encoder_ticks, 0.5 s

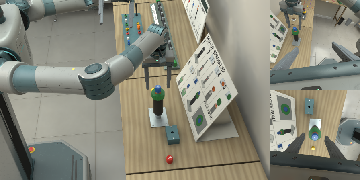R joints 104 31 -101 84 -78 88 146, 683 -186 201, 0 0 -100, -100 7 0, 76. L joints 67 38 -33 108 -66 88 -5, 537 93 351, -11 -81 -58, -95 -9 31, 128. Torso joints 716. Camera 522 -1356 1258, 4 74 -67, 99 -10 -5
3233,2398,899,3003,1165,3046,3710,76,2808,2479,1674,3279,1294,3049,1989,128,716

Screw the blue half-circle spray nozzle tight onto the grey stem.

3313,2457,913,3143,1218,3080,3791,90,2808,2479,1674,3278,1294,3049,1989,128,716
